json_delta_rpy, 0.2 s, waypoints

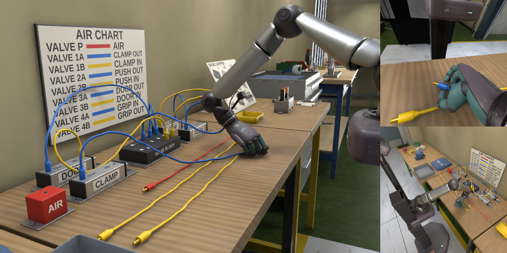R 434 -107 -2, -26 -41 -87, -85 53 0, 14, tips 17 26 106, 18 68 108, 6 43 74, -10 40 66, -21 39 59. Base. Camera 126 967 366, 45 -86 -24, -89 -46 -2

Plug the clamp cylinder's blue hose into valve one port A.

{"arm": {"position": {"x": -0.4, "y": 0.3, "z": -0.3}, "rotation": {"roll": -0.3, "pitch": 0.2, "yaw": -0.1}, "grip": 0.07, "thumb": {"thumb_x": 0.0, "thumb_y": 5.0, "thumb_z": 0.0}, "index": {"index_x": 0.0, "index_y": -5.0, "index_z": 0.0}, "middle": {"middle_x": 0.0, "middle_y": 0.1, "middle_z": 0.1}, "ring": {"ring_x": 0.2, "ring_y": 0.0, "ring_z": 0.1}, "little": {"little_x": 0.5, "little_y": 0.9, "little_z": 0.0}}, "base": {"forward": 0.3, "left": 0.0, "turn_left": 0.0}}
